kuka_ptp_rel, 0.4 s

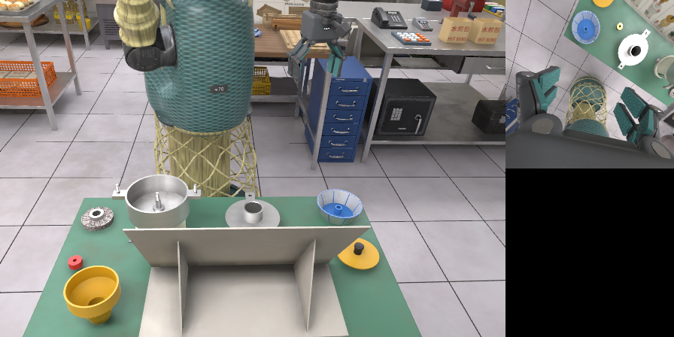R joints 152 6 54 101 -28 -68 61, 575 142 367, 0 0 -100, 0 -100 0, 99. Torso joints 528. Camera 1412 -339 728, -76 30 -57, 34 94 5

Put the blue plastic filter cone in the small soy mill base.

PTP_REL {A1 -6.06, A2 -3.87, A3 -3.03, A4 -1.79, A5 -2.94, A6 5.72, A7 -0.14}
GRIP(72.7)
